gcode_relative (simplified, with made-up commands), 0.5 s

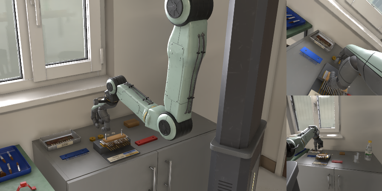R 522 -159 910, -8 7 -99, 89 -44 -11, 20, tips 22 29 129, 23 84 131, 8 53 90, -14 48 80. Base. Camera -319 1050 1653, 43 -83 -36, -88 -47 2

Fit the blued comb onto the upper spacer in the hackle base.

G91 G1 X63.7 Y59.8 Z-52.7 A-2.8 B-2.5 C-0.4 S19.9
